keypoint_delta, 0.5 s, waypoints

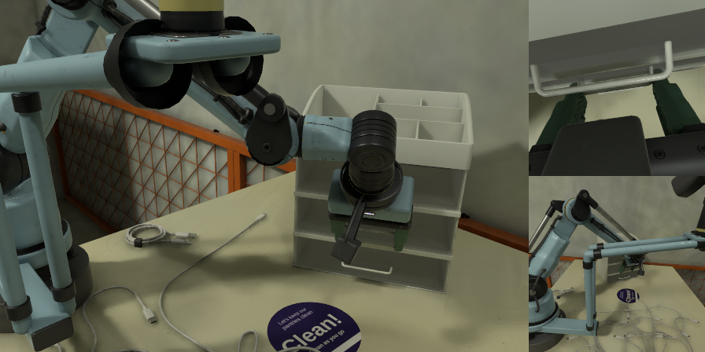R 148 311 560, 18 81 56, 95 0 -30, 71. Camera 1151, 0 37 93, 100 0 0

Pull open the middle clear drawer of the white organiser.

R492490477500516473484516479
